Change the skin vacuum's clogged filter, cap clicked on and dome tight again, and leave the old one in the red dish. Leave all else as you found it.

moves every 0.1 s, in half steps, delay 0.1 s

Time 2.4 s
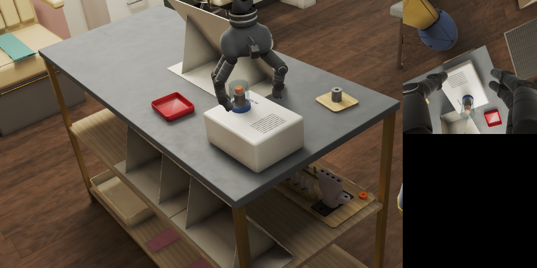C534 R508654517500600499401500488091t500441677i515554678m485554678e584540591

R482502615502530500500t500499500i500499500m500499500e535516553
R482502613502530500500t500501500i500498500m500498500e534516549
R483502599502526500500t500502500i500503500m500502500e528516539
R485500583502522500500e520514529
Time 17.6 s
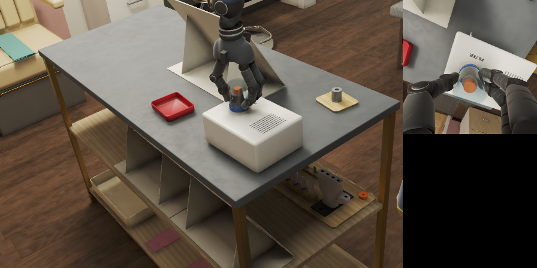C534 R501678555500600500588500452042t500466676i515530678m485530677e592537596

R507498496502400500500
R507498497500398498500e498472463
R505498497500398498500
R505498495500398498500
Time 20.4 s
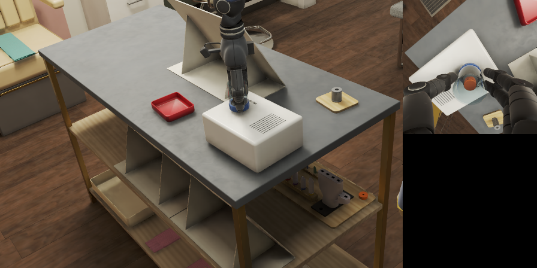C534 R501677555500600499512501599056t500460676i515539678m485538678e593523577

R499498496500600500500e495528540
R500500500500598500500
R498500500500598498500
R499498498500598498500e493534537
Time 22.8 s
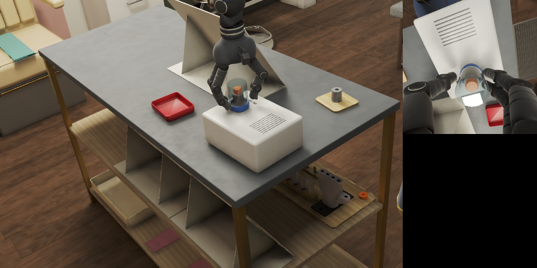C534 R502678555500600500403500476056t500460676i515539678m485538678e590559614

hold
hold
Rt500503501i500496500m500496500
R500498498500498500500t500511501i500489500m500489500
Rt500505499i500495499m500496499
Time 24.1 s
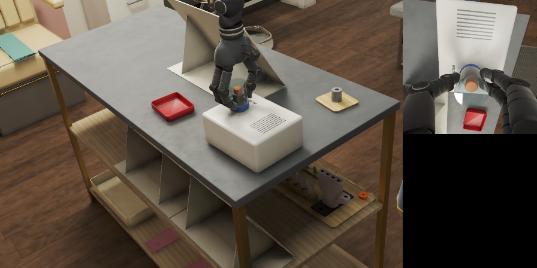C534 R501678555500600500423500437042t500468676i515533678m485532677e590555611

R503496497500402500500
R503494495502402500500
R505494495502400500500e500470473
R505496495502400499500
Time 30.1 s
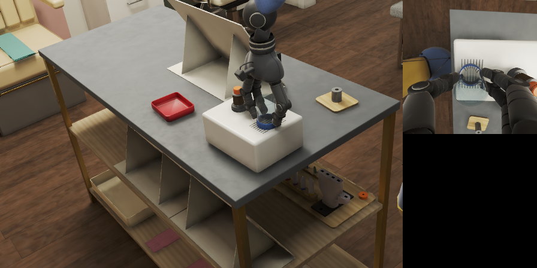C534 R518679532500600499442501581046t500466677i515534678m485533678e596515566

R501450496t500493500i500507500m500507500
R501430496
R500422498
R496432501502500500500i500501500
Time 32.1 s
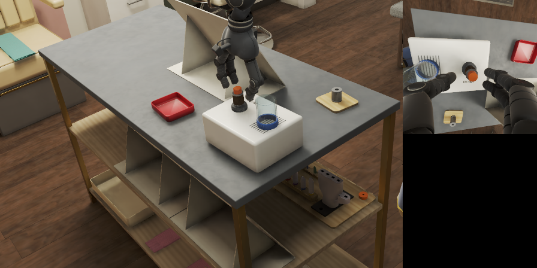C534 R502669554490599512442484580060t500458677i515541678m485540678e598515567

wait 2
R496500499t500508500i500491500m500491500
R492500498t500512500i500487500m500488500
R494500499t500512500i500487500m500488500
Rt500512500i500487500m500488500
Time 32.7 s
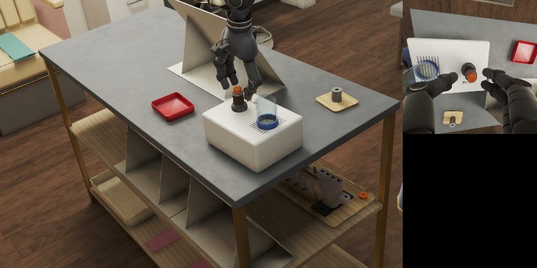C534 R501669554490599512442484580047t500465677i515534679m485534678e597515567

Rt500512500i500487500m500488500
Rt500512500i500487500m500487500
Rt500502499i500497499m500498499
Rt500508497i500493497m500493497
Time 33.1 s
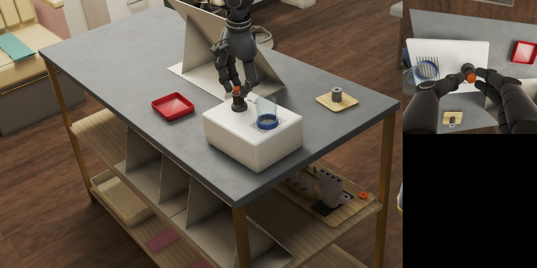C534 R501669554490599512442484580017t500480677i515518679m485519678e597515567

Rt500515494i500488495m500489496
Rt500519492i500485494m500485495
Rt500517493
hold
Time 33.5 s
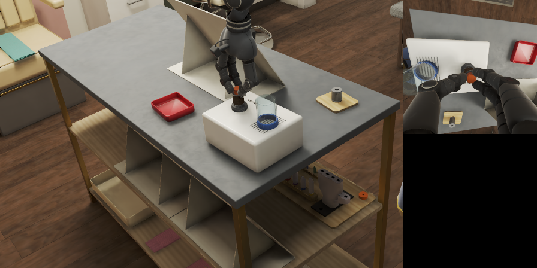C534 R501670554490599512442484580009t500484675i515514677m485516677e597515567

Rt500518492i500486495m500485494
Rt500519491i500485494m500484494
R501494496t500520491
R501492496
R500488498
R500474498
R497464495
R483468486497500497500
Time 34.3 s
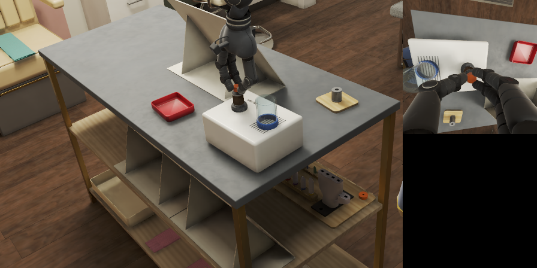C534 R501667554490599512442484580008t500484675i515513677m485516677e599514566

R469480476493500494500
R457496472492500492500
R456508469492500492500
R467530476489500493500
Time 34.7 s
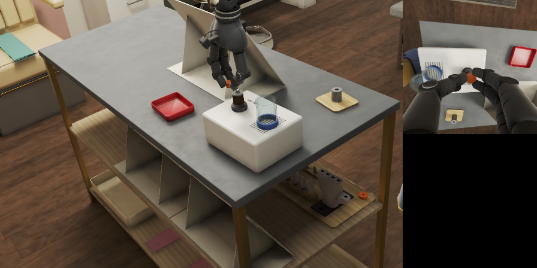C534 R496663550494600508442490581008t500484675i515513677m485516677e596515565

R479548485489500493500
R493564494491500494500
R499564498e461540520
R500550498498500500500m500483493e473528512
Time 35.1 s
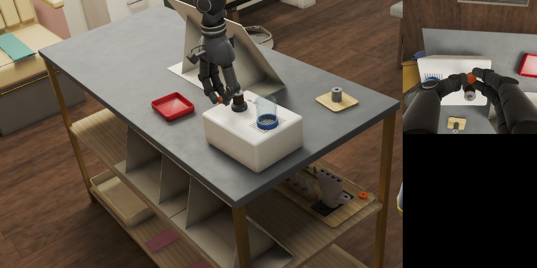C534 R490673547500600501442499581008t500484675i515513677m485516677e586524569

R501530496
R501514496
hold
R500498498
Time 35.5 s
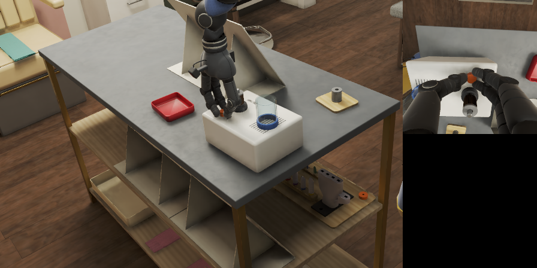C534 R490681547500600500442500581008t500484675i515513677m485516677e582528571

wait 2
Rt500510496i500493497m500491497
Rt500501500i500499500m500499500
R500496498t500499500i500501500m500501500
R500494498t500498500i500503500m500503500
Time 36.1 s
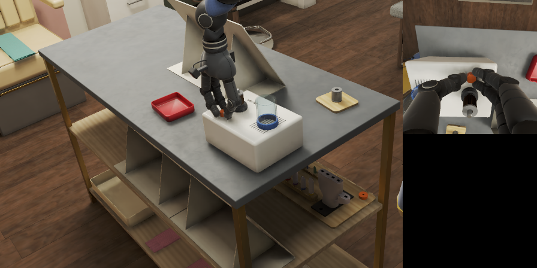C534 R490681547500600500442500581011t500483676i515515678m485517678e582528571

R500484498t500497499i500504499m500504499
R504474499t500492500i500510500m500508500
R513472505t500483500i500519500m500517500
R524478514t500486501i500515501m500514501
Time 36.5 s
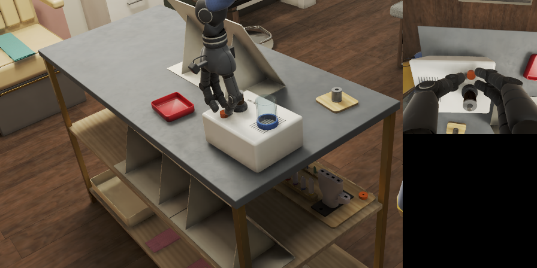C534 R491678547500600500442500581024t500476676i515522677m485523678e584526570

R534486522m500508500
R539490526
R534492522
R525494514t500499500
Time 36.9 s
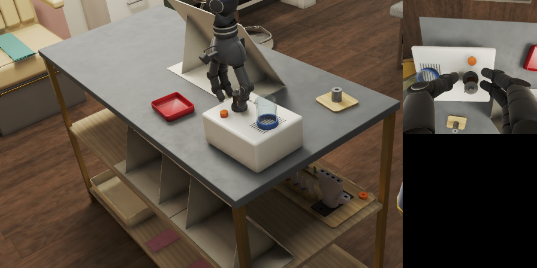C534 R498675553500600500442500581047t500465677i515534678m485534678e591523574

R513498505
R504498501
hold
hold
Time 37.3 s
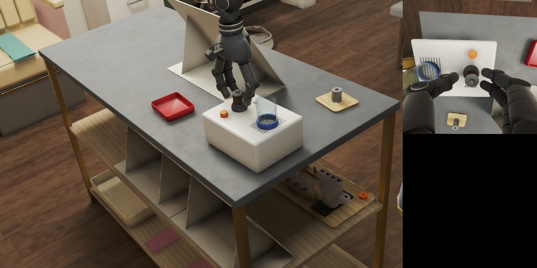C534 R501675554500600500442500581047t500464677i515534678m485534678e593522576

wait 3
R500500498t500508500i500492500m500492500
Rt500512500i500488500m500489500
R500500498t500512500i500488500m500489500
Rt500511500i500489500m500488500
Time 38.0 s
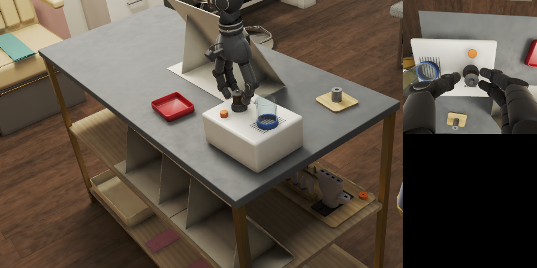C534 R501675555500600500442500581040t500468677i515530678m485530678e593522576

Rt500504499i500497499m500497499
R500494498t500510496i500493497m500493497
R501478496t500517492i500488495m500488495
R501456496t500518492i500487495m500486495
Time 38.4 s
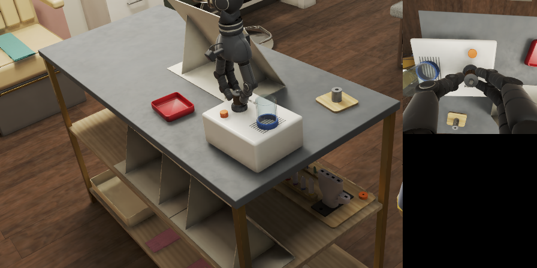C534 R501675555500600500442500581021t500478676i515521678m485522678e594522576

R501438496t500517493e526474484
R498430500t500514495i500489496m500488496
R488442507t500510497i500492498m500490498
R475460519500502500500m500490497
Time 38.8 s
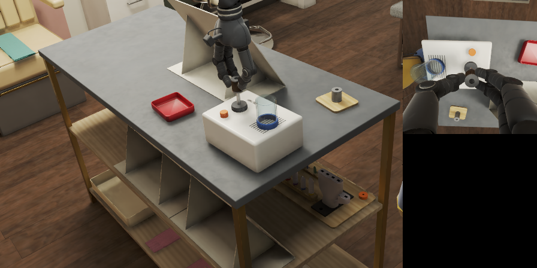C534 R501663555500600500442500581018t500480675i515520677m485521677e600516573

R456478537500512500500t500511496
R439492552500524500500
R430508562500532500500m500491497
R426524563500536500500t500512496i500491497m500490497
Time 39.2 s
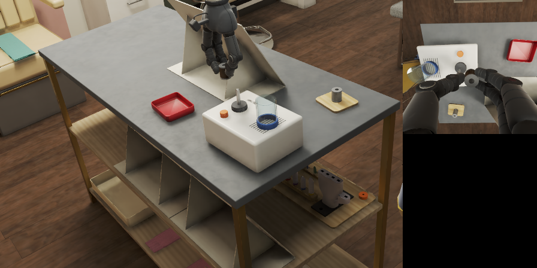C534 R492657563500600499449500586019t500479676i515520677m485521678e597518574

R428536561502536500500t500514494i500489496m500488496
R430544562502536500500t500516494i500488496m500487496
R431548558502536500500t500517493i500487495m500486495e435576532
R431552558501538502500e436588538
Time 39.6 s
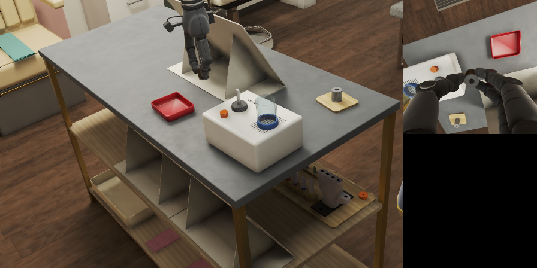C534 R477665577501600499474501597018t500480676i515519677m485521678e584531578

R433554558501538502500e439596541
R433552558504536501500e438602537
R434554556504536501500e435610532
R436558553502536500500e438610520
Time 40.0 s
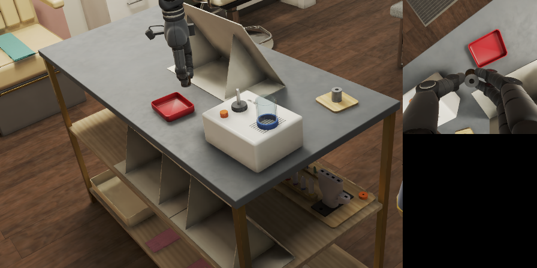C534 R462677591500600499502501600018t500480676i515519677m485521678e571550587

R444562547501528502500e442608513
R454560539503516503500e450592503
R472550522504508501500e464566496
R488534507e476544497
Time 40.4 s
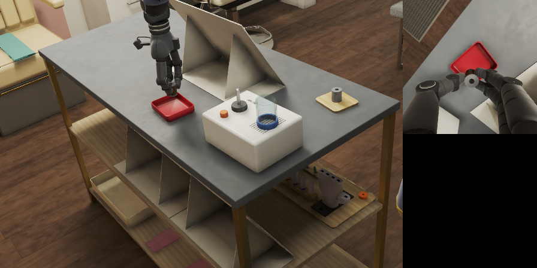C534 R450690602500600499522501597018t500480676i515519677m485521678e560571590

R496516501
R499506498t500511496i500492497m500490496
R500500498t500510496
hold
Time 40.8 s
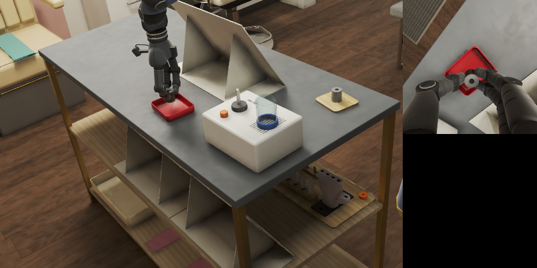C534 R448695604500600500524500597018t500480676i515519677m485521678e557576590

hold
hold
R503512497
R503526495
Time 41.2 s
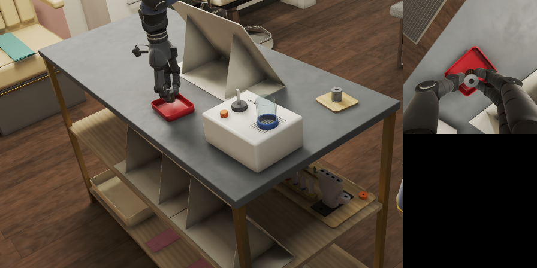C534 R448696604500600500524500597019t500479676i515519677m485521677e557576590

R503528497
R501522496
R501514496
R500508498e494526507
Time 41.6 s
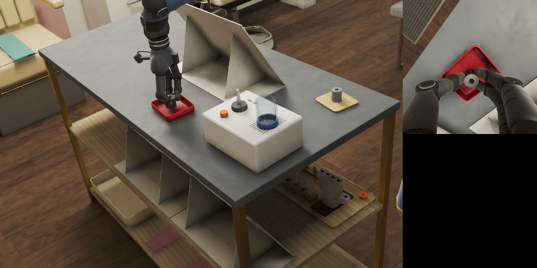C534 R448701603500600500524500597019t500479676i515519677m485521677e557579591

R500502498e496526509
R502502499e495524505
hold
hold
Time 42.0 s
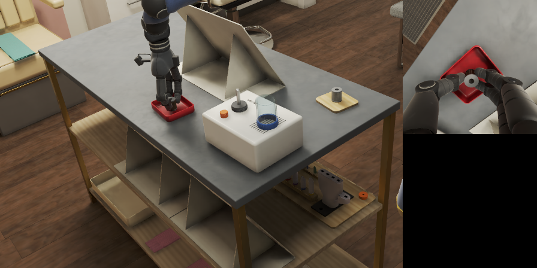C534 R448703603500600500524500597019t500479676i515519677m485521677e557582593

hold
hold
R500500498
R500502498
R500504498
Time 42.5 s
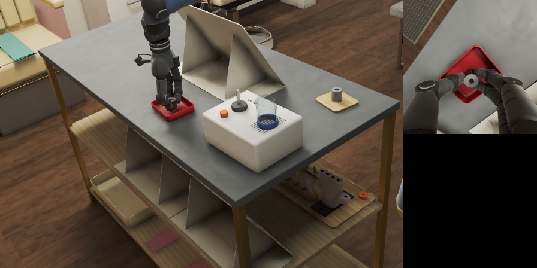C534 R448703603500600500524500597019t500479676i515519677m485520677e557583593

R500498498t500513495i500491497m500490496
Rt500514494m500489496
hold
Rt500514495
hold
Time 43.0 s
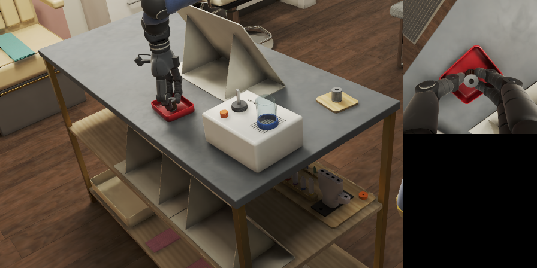C534 R448703603500600500524500597018t500479675i515519677m485520677e557583593

hold
R500496498t500510497i500493498m500492498
Rt500503499i500498499m500498499
R501496496t500499500i500501500m500501500
R501492496t500498500i500502500m500502500
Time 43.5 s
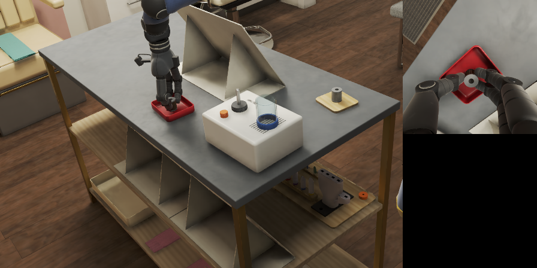C534 R448703603500600500524500597020t500478676i515520677m485521677e557583593

R500468498t500497500i500503500m500503500
R500440498t500496500i500505500m500504500
R503410497t500493500i500507500m500507500
R503388497m500505500
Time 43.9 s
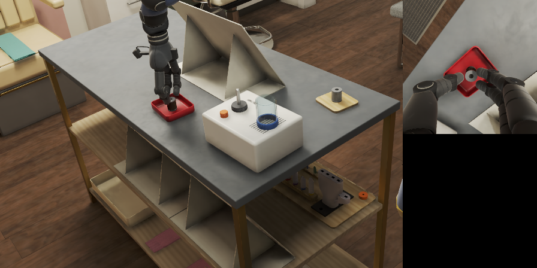C534 R448694603500600500524500597028t500474676i515524677m485525677e558579592

R501378496i500504501m500503501
R501382496
R501398496
R503420495
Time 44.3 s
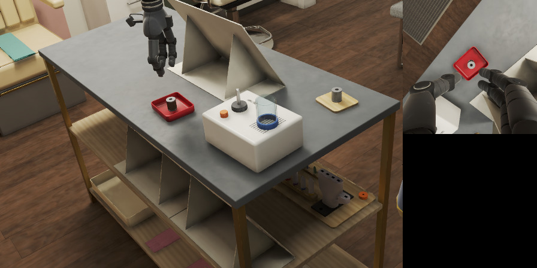C534 R448669603499600500524500597038t500469676i515529678m485529678e561565586

R519442482
R538462468
R563478451
R582486437
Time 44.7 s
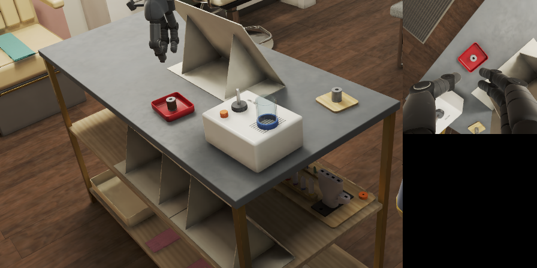C534 R454658599500600500524500597038t500469676i515529678m485529678e566556584

R600492425
R609496421
R615500422
R618498427
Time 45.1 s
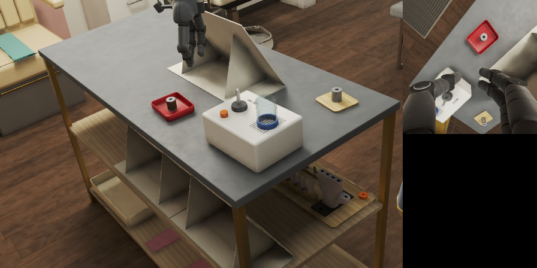C534 R475657583499600501524499597038t500469676i515529678m485529678e583546596

R622500434
R624500443
R629498456
R633500467
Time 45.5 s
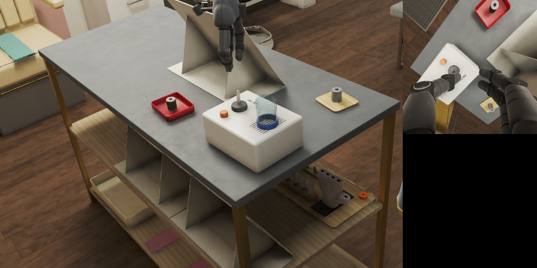C534 R499657571499600501524499597038t500469676i515529678m485529678e601541608

R636500482
R637500495
R637500509499498498500e610500548
R635500519e617502546
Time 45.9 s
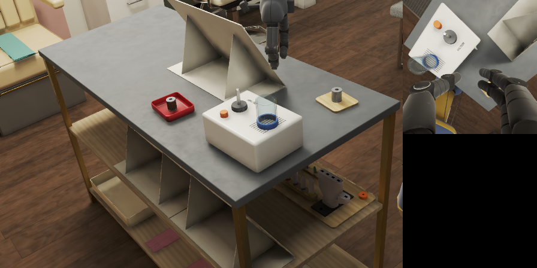C534 R532657567498600501524500597038t500469676i515529678m485529678e623540619

R631498528e621510545
R629500536e628518542
R627502544e633522537
R625502547e636528532
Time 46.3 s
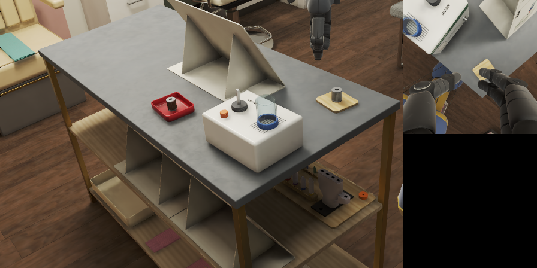C534 R557657573498600500523500597038t500469676i515529678m485529678e650541628

R609508542e621534526
R588520535e595538524
R560536526e558540524
R535554516e525540524
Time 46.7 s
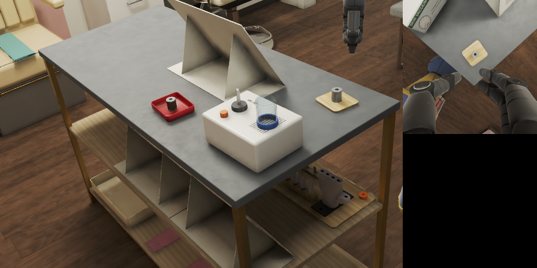C534 R583660583498600500523501597038t500469676i515529678m485529678e677547633

R517580506e491546529
R504594499e470552534
R500594498e464552533
R500584498e468550530
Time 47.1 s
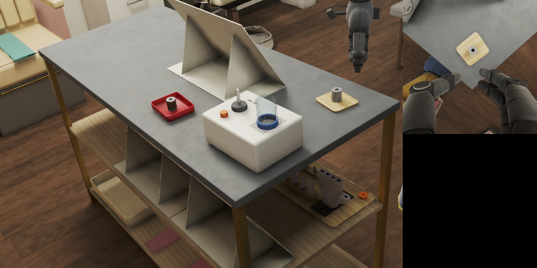C534 R586676585500600499523501597038t500469676i515529678m485529678e675557639

R501560496e480540522
R501536496
R501516496
R501506496
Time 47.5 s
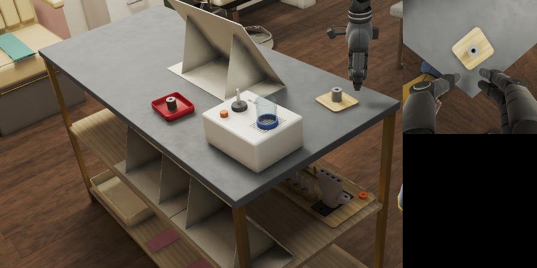C534 R587691585500600500523500597038t500469676i515529678m485529678e669564644

hold
hold
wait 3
R478506505t500495501i500505500m500505500
R458516511
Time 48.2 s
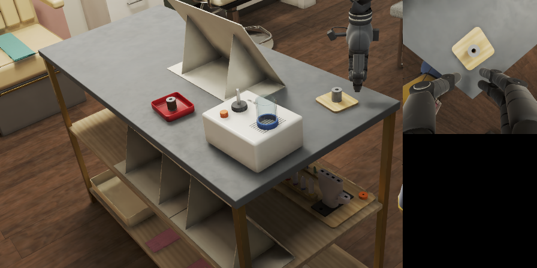C534 R587691585500600500523500597038t500469676i515529678m485529678e668565644

R450528513
R450536511t500498500e453522508
R459534507e463520508
R474524504e478518507
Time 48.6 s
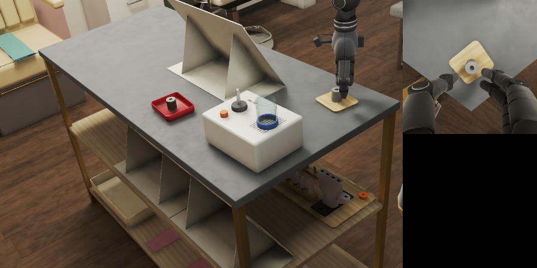C534 R577698588500600500523500597047t500465677i515534678m485534678e658568645

R487512501
hold
R499498498
hold
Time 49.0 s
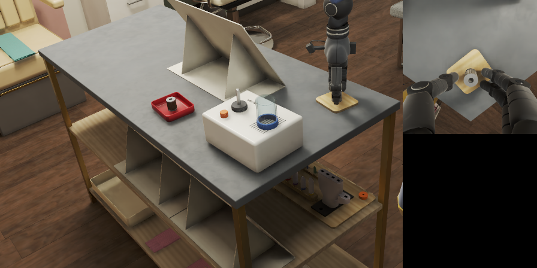C534 R573701589500600500523500597048t500464677i515534678m485534678e654570646

hold
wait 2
R501498496t500509500i500491500m500491500
R501500496t500513500i500488500m500487500
Rt500513500i500487500m500487500
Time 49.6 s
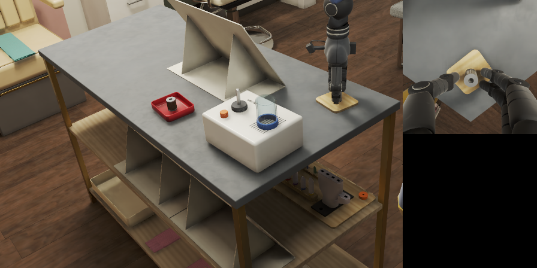C534 R573702589500600500523500597044t500466677i515532678m485533678e654570646

R501498496t500505500i500496500m500496500
Rt500506498i500495499m500495499
R500494498t500513495i500490497m500490497
R497476497t500519492i500484494m500485494
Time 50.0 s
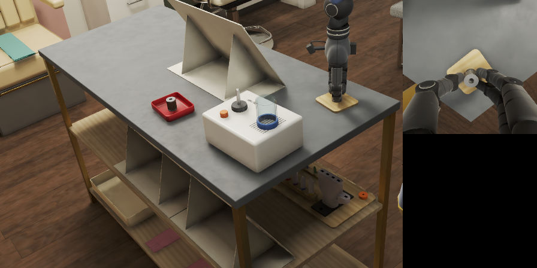C534 R573702589500600500523500597023t500477677i515522678m485522678e654571646

R492456492m500485494
R473438482500492500500t500518493i500485495
R451430472500482500500e473454473
R433432468500472498500e452448466
